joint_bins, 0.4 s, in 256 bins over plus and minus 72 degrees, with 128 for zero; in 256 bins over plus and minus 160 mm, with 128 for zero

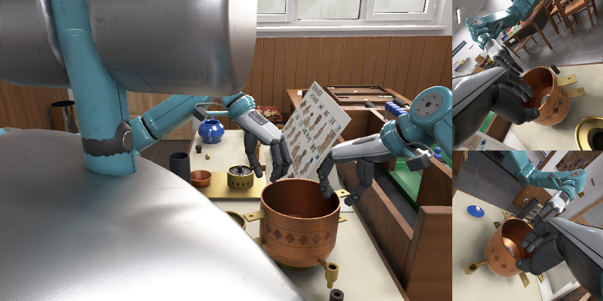R joints 98 16 -67 68 109 -75 -49, 582 16 188, -2 14 -99, -14 98 15, 24, tips 15 27 124, 24 66 125, 7 66 125. L joints 78 41 -39 93 98 -86 -39, 559 172 186, 2 -13 -99, -14 98 -14, 24, tips 15 -27 124, 24 -66 125, 7 -66 125. Torso joints 153. Base. Camera 29 -243 529, 64 65 -40, 71 -70 -1

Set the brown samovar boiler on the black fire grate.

124 128 127 129 125 130 126 79 128 126 128 128 130 128 128 131 128 123 128 128 128 126 131 124 79 128 130 128 128 126 128 128 126 128 128 128 128 128
